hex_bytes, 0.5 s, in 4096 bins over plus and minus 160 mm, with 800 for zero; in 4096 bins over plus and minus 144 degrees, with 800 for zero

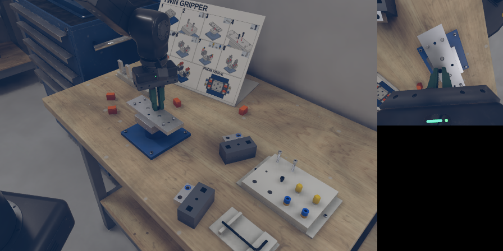R -90 484 693, 0 100 0, -92 0 -40, 8. Base. Camera 1386, 0 63 78, 100 1 0

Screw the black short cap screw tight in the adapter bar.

8008008008007FFA2EFFF800800800
